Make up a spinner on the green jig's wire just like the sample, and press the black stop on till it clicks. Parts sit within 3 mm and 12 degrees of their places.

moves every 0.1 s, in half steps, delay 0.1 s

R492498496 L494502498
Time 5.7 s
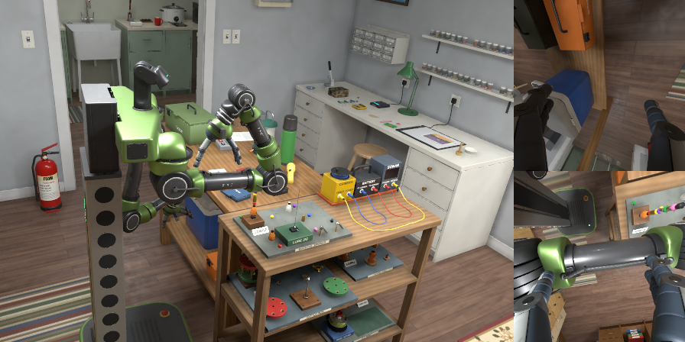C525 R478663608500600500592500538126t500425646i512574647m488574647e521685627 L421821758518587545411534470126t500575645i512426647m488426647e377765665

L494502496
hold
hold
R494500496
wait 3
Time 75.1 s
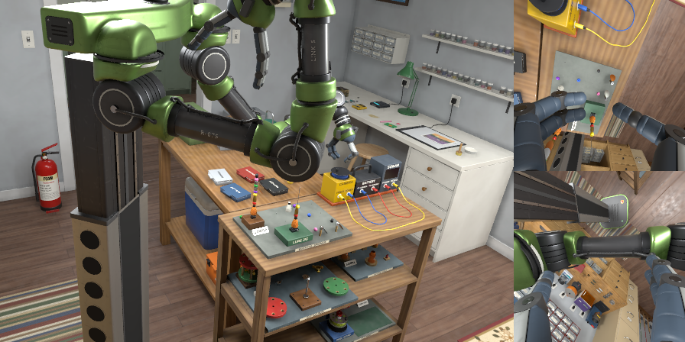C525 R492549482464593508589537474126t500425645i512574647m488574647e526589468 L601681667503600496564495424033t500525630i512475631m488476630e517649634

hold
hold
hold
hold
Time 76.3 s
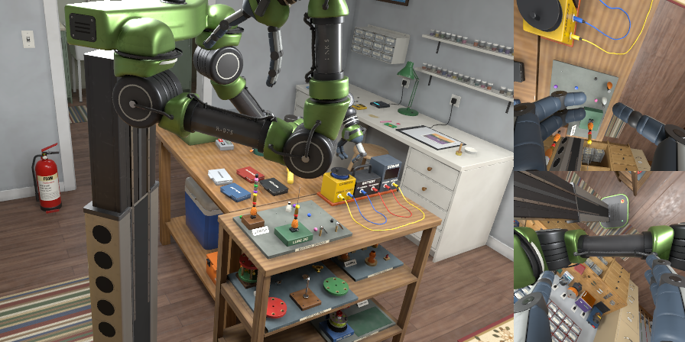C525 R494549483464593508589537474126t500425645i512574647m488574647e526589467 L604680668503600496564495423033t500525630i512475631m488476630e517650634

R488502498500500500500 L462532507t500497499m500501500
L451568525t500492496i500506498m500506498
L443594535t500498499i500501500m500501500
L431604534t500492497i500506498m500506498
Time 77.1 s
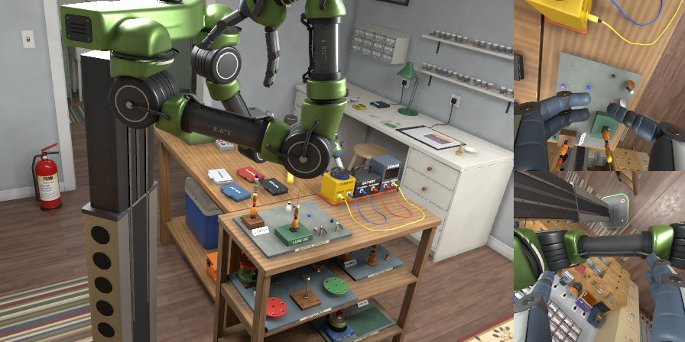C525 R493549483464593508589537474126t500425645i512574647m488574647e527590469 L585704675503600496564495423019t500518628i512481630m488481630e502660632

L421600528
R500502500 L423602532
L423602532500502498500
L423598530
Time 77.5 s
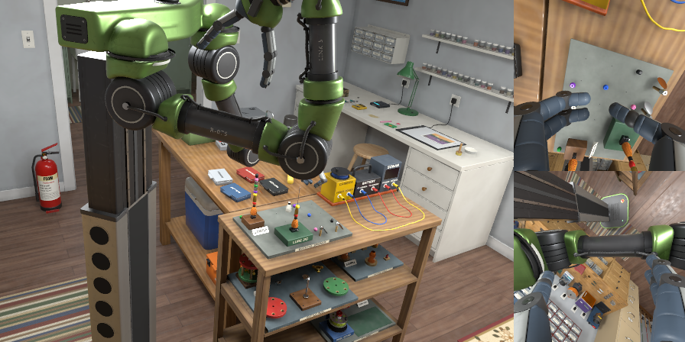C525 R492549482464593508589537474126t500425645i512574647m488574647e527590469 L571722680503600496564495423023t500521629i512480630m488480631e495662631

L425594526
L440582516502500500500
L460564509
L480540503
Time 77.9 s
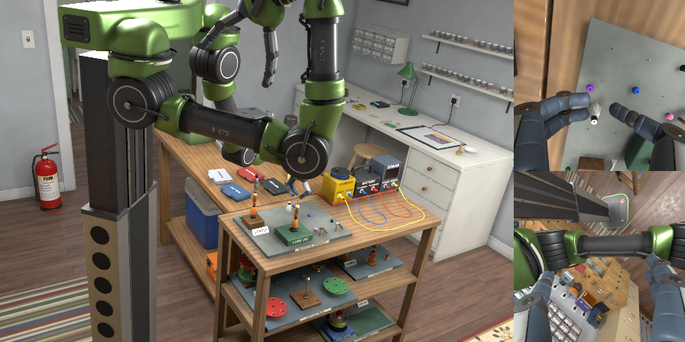C525 R492549483464593508589537474126t500425645i512574647m488574647e526590469 L560738685504600496563494423024t500521629i512480630m488480631e491663632

hold
hold
hold
hold
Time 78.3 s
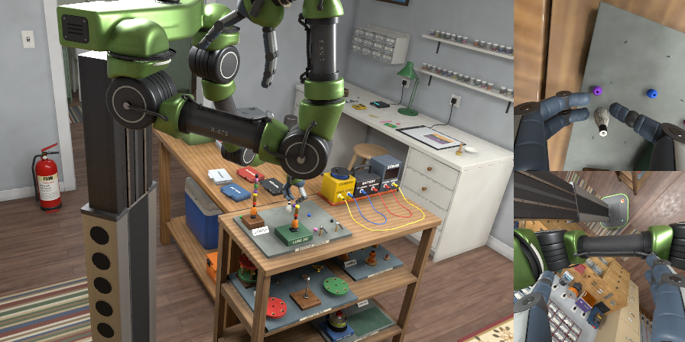C525 R492549483464593508589537474126t500425645i512574647m488574647e527590469 L558742685504600496563495423024t500521629i512480630m488480631e492663633

L498498500504500496500
L502502504506498492500
L506514506508498488500
L506528506508498490500
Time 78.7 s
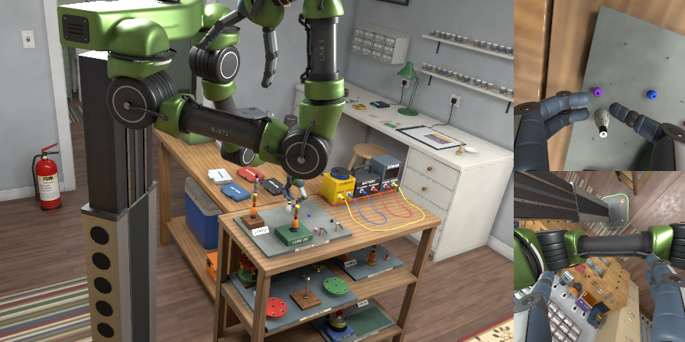C525 R492549482464593508589537474126t500425645i512574647m488574647e527590469 L559742686507600499563495423024t500521629i512480630m488480631e491663632

L502538504
L498538502
L496524498500500498500
hold
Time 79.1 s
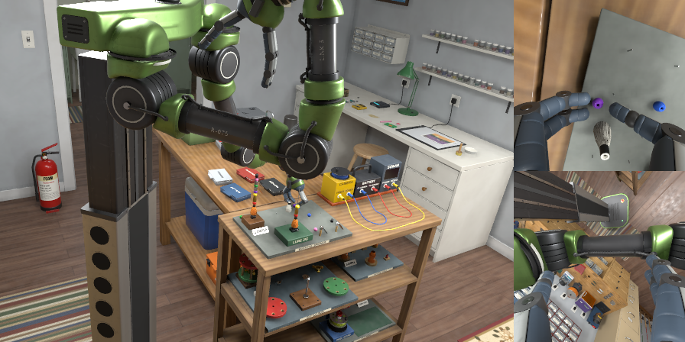C525 R492549482464593508589537474126t500425645i512574647m488574647e527590469 L560748687510600502564495423024t500521629i512480630m488480631e492662634

hold
L496500496
hold
hold
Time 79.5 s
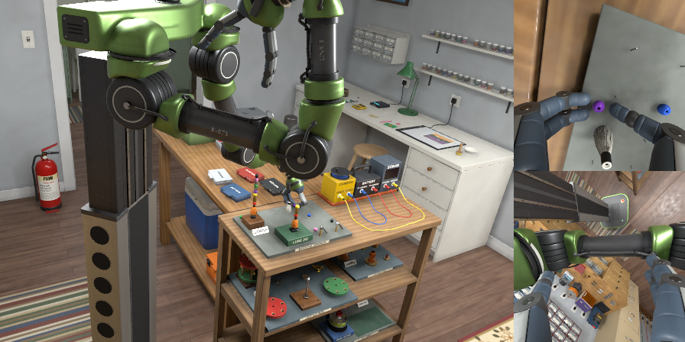C525 R492549482464593508589537474126t500425645i512574647m488574647e526590469 L560749687510599501563495423024t500521629i512480630m488480630e492662634

Lt500496500i500504500m500504500
hold
Lt500495500i500505500m500505500
Lt500496500i500505500m500504500
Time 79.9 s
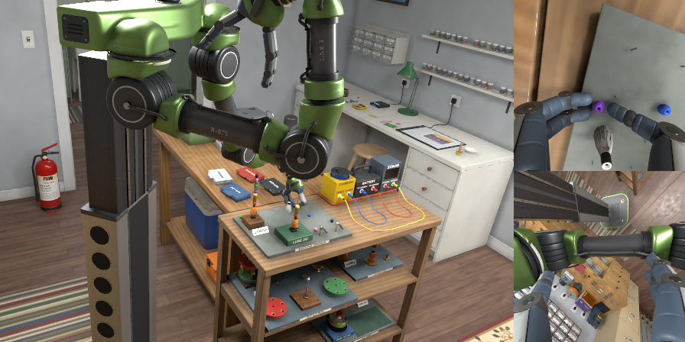C525 R492549483464593508589537474126t500425645i512574647m488574647e527590469 L560749687510599501563495423016t500517629i512484630m488484630e492662634

Lt500496500i500505500m500504500
Lt500496500i500505500m500504500
Lt500496500i500505500m500504500
Lt500496500i500505500m500504500
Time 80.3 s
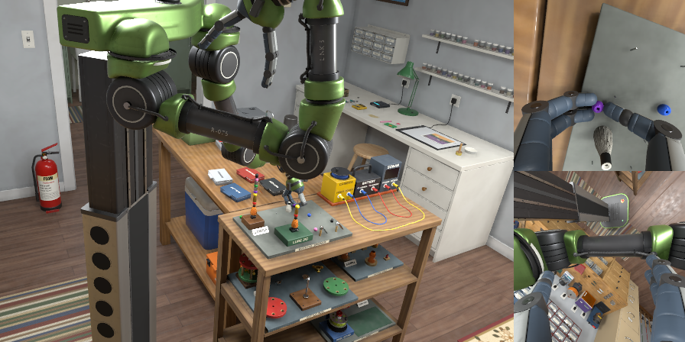C525 R492549482464593508589537474126t500425645i512574647m488574647e526590469 L560749687510599501563495423007t500513629i512490630m488488630e492662634

Lt500501500i500499500m500504501
Lt500499499i500500499m500499500
Lt500497498i500502498m500500499
Li500502499
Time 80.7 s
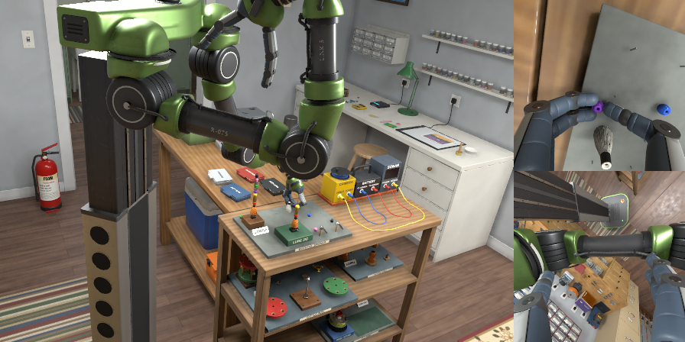C525 R492549482464593508589537474126t500425645i512574647m488574647e527590469 L560749687510599501563495423005t500512629i512490630m488489630e492662634

L496496498t500498499
L496480498
L496460492
L497432474
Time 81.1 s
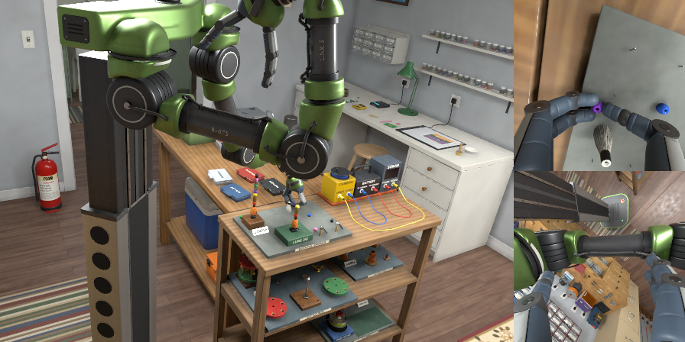C525 R492549483464593508589537474126t500425645i512574647m488574647e527590469 L560746687510599501563495423005t500511629i512490630m488489630e491663632

L495414452500498500500
L494406430500496500500
L492406416
L492408408500496500500m500501500
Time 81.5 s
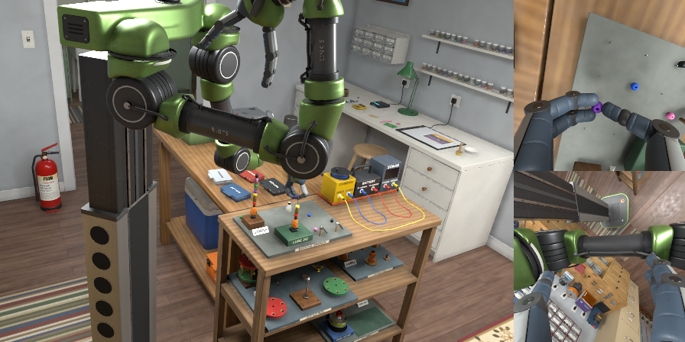C525 R492549482464593508589537474126t500425645i512574647m488574647e527590469 L560731677510599502565495424005t500511629i512490630m488489630e484668621

L490410406500496500500
L490410408
L492408410498496500500m500502499
L494404412498496500500
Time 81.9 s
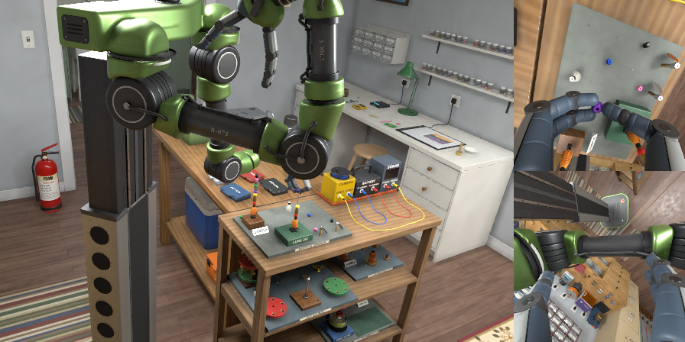C525 R492549482464593508589537474126t500425645i512574647m488574647e527590469 L559715661510599503566495425005t500511629i512490630m488489630e477671611

L496404412498496500500
L492408410498496500500
L488414406498496500500
L481428401500496500500
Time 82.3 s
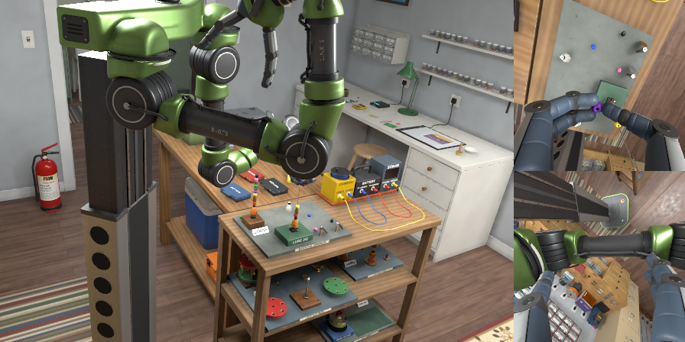C525 R492549482464593508589537474126t500425645i512574647m488574647e527590469 L558698646510599503569495427005t500511629i512490630m488489630e473672605

L473444401
L470468413500498500500
L474486431
L483498460i500501500
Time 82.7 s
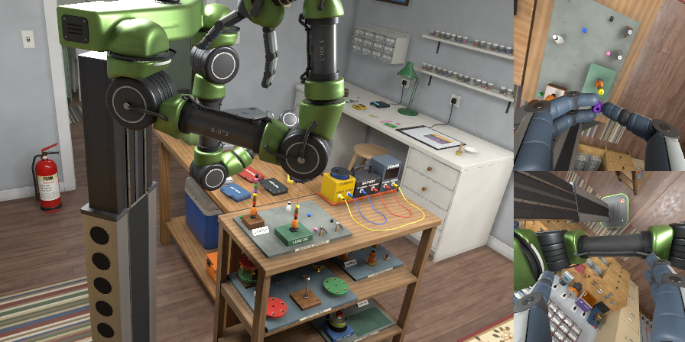C525 R492549482464593508589537474126t500425645i512574647m488574647e527590469 L554690630510599503570495428005t500511629i512490630m488489630e465672600

L490502482t500499500m500501499
hold
hold
hold
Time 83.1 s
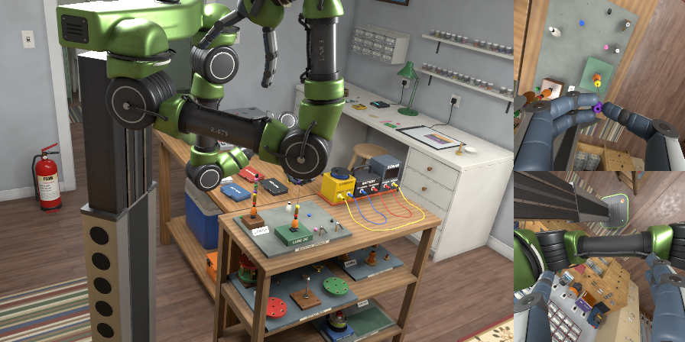C525 R492549483464593508589537474126t500425645i512574647m488574647e527590470 L553691628510599503570495428005t500512629i512490630m488489630e464672599

L502504500504500498500
L506508500508500498500
L506510500
L504512500
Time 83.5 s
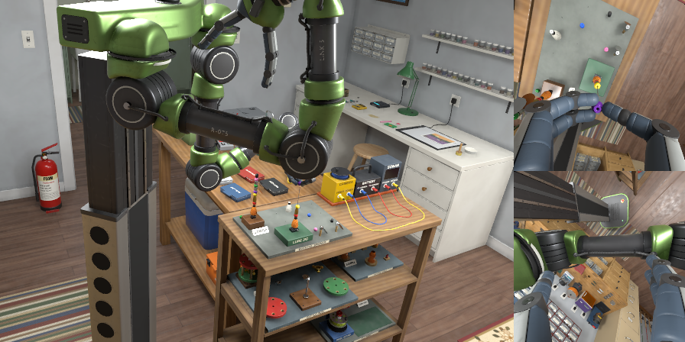C525 R492549482464593508589537474126t500425645i512574647m488574647e527590469 L555691628510599506570497428005t500512629i512490630m488489630e464672599

L500516500
L498518500
L496522500
L496524498
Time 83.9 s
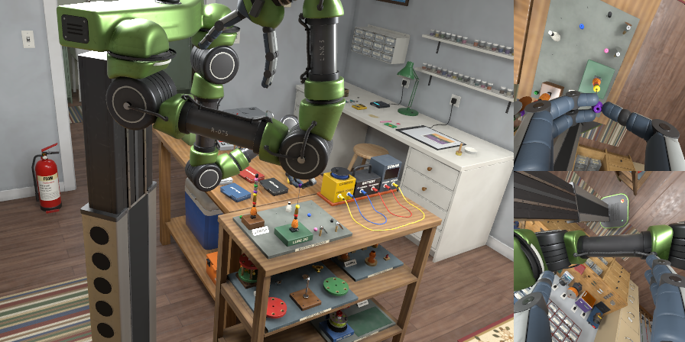C525 R492549483464593508589537474126t500425645i512574647m488574647e527590469 L555694629510599506570497428005t500512629i512490630m488489630e463672598

L496536498
L496550498
L496564498
L496572500
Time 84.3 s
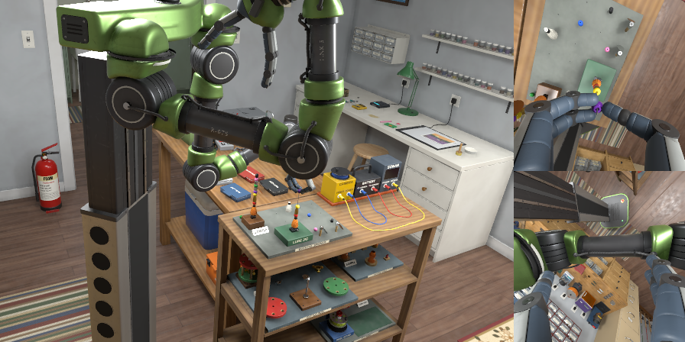C525 R492549482464593508589537474126t500425645i512574647m488574647e527590469 L555702629510599506570497428005t500512629i512490630m488489630e461671597

L496566498
L496554498
L496532498
hold
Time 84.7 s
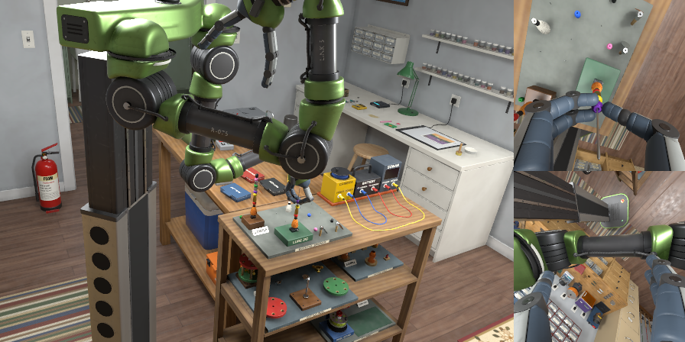C525 R492549482464593508589537474126t500425645i512574647m488574647e527590469 L555712629510599506570497428005t500512629i512490630m488489630e459671596

hold
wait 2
Lt500499500i500501500m500501500
Lt500501500i500499500m500499500
Lt500502500i500498500m500498500
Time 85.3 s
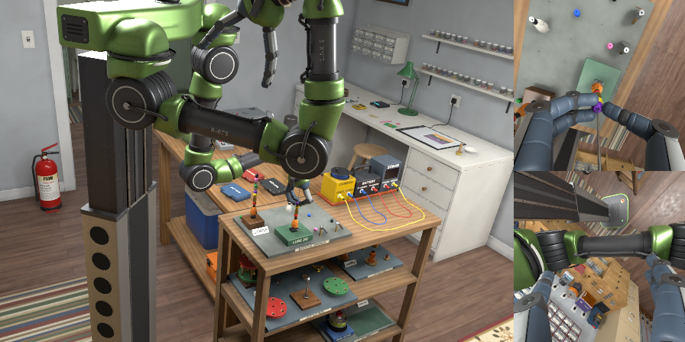C525 R492549482464593508589537474126t500425645i512574647m488574647e527590469 L555712629510599506570497428006t500512629i512490631m488488630e458671596

Lt500504500i500496500m500496500
Lt500505500i500495500m500495500
Lt500507500i500492500m500494500
hold
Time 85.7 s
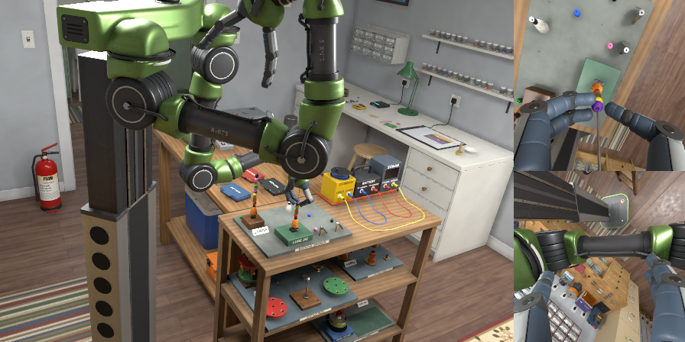C525 R492549482464593508589537474126t500425645i512574647m488574647e527590469 L555712629510599506570497428016t500517629i512485631m488483630e458671596

Lm500497501
hold
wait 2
L498498500
L502486506
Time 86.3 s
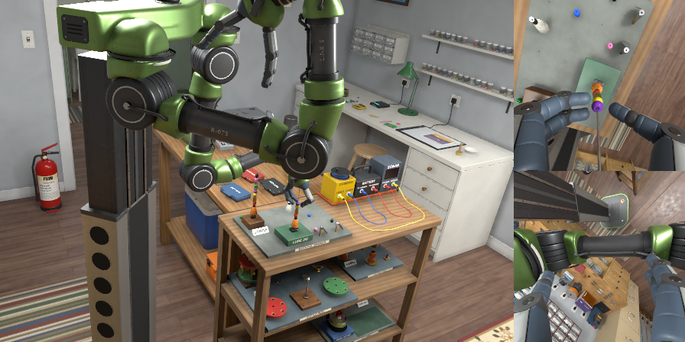C525 R492549482464593508589537474126t500425645i512574647m488574647e527590469 L555712629510599506570497428023t500521629i512481631m488481631e458671596

L508472516
L525470531500498500500
L545480541500496500500
L571510540498490502500
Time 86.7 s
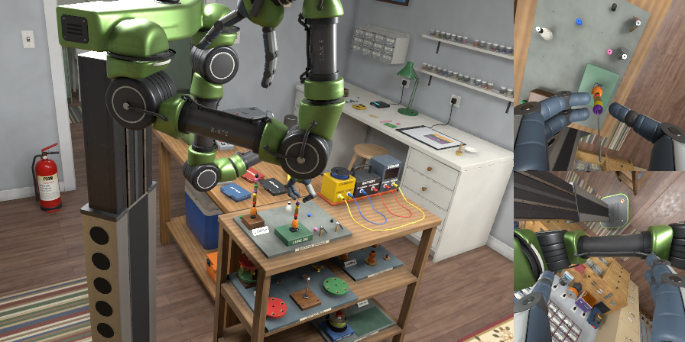C525 R492549482464593508589537474126t500425645i512574647m488574647e527590469 L559708633510599506570497429023t500521629i512481631m488481631e464672599

L587538532498484504500
L597560525496478506500
L597566521496476506500
L598568519494474506500
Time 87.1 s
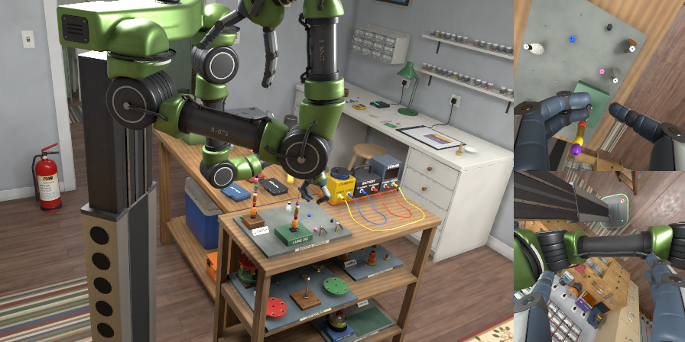C525 R492549483464593508589537474126t500425645i512574647m488574647e527590469 L576716639506600505578498438023t500521629i512481631m488481631e479671607

L596568516494474506500
L596566516494476506500
L592564516496476504500
L572558514496482502500
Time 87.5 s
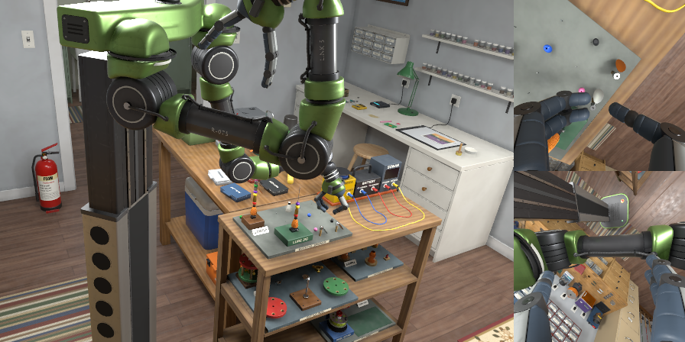C525 R492549482464593508589537474126t500425645i512574647m488574647e527590469 L593728642501600501586500450023t500521629i512481631m488481631e495667613

L548548509498486502500
L522530503
hold
L496502498
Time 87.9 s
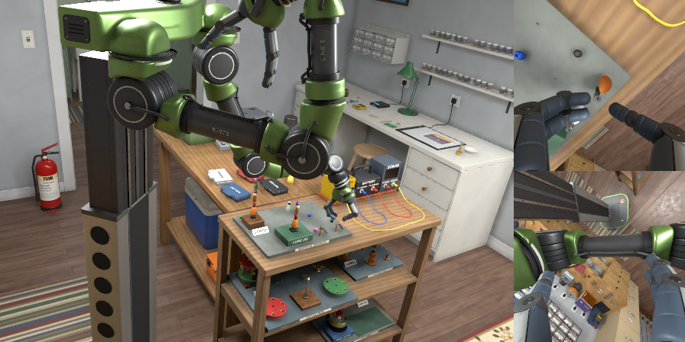C525 R492549483464593508589537474126t500425645i512574647m488574647e527590469 L600735644500600500589500455023t500521629i512481631m488481631e502664616

L494500498500500498500
hold
hold
L496516498m500501500
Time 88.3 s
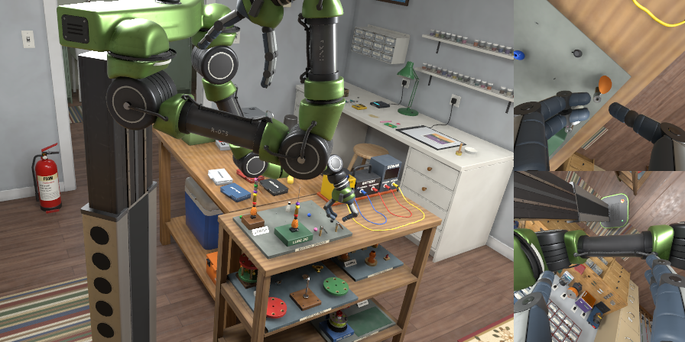C525 R492549482464593508589537474126t500425645i512574647m488574647e527590469 L600735644500600500589500455023t500521629i512481631m488481631e502664616

L494530498t500499500i500501500
L492540498
L494536498
L494524498
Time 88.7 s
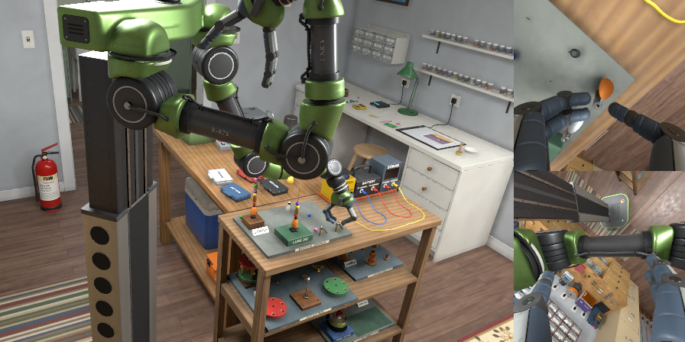C525 R492549482464593508589537474126t500425645i512574647m488574647e527590469 L599741644500600500589500455021t500520629i512481631m488481631e503663616

L496510498
hold
hold
Lt500496500i500504500m500504500
Lt500495500i500505500m500505500
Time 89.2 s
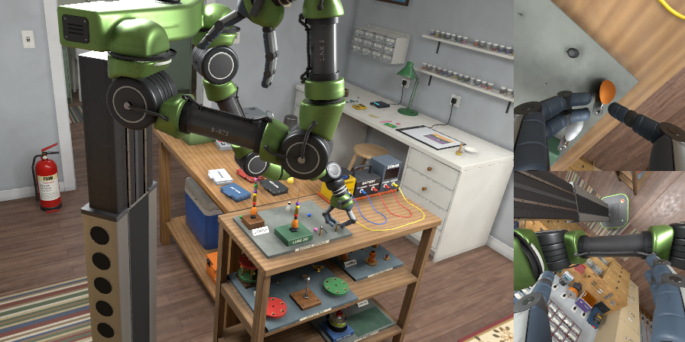C525 R492549482464593508589537474126t500425645i512574647m488574647e527590469 L599742644500600500589500455020t500519629i512482631m488482631e503663617

Lt500495500i500505500m500505500
Lt500495500i500505500m500505500
Lt500495500i500505500m500505500
Lt500495500i500505500m500505500
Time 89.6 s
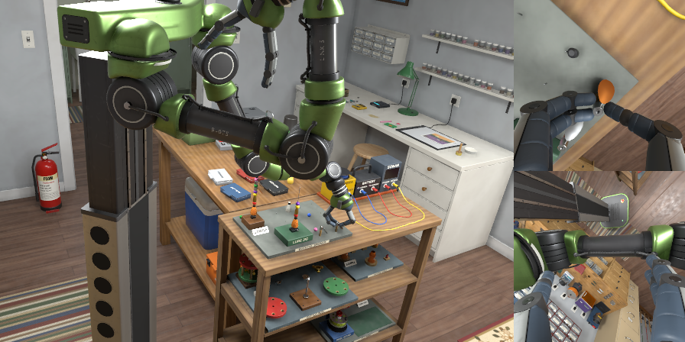C525 R492549482464593508589537474126t500425645i512574647m488574647e527590469 L599742644500600500589500455007t500512629i512489631m488488631e503663617

Lt500495500i500505500m500505500
Lt500501500i500501500m500505500
Lt500498499i500501499m500501499
Lt500497497i500502498m500501498
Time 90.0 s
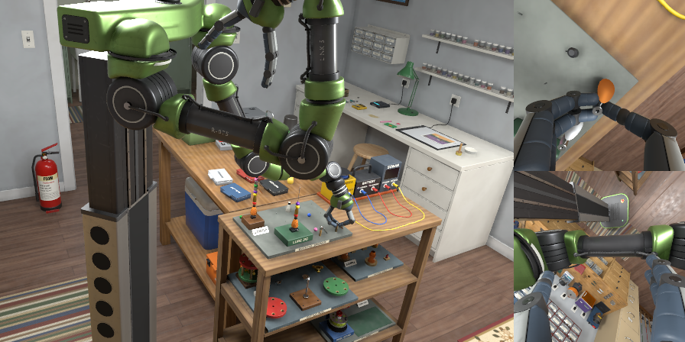C525 R492549482464593508589537474126t500425645i512574647m488574647e527590469 L599742643500600500589500455003t500511630i512491631m488492631e503663616

L496496498
L496480498t500496498m500501499
L494460498
L480430493t500497499
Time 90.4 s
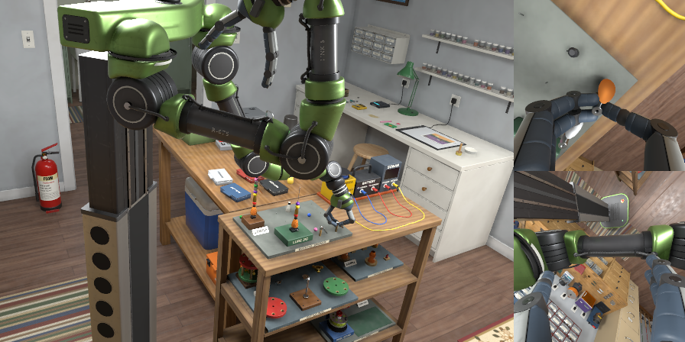C525 R492549482464593508589537474126t500425645i512574647m488574647e527590469 L599739643500600500589500455001t500510629i512491630m488492630e502664616

L462412487
L443400478
L429402474i500503499
L421404472
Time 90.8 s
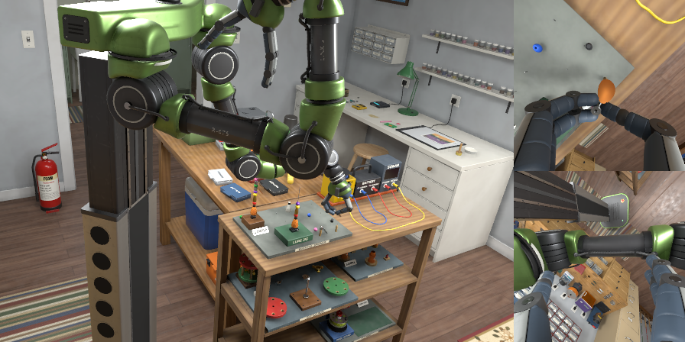C525 R492549482464593508589537474126t500425645i512574647m488574647e527590469 L592723641501600500589499455001t500509629i512491630m488492630e493668612

L419404472
L423402472
L425400472
L423402472
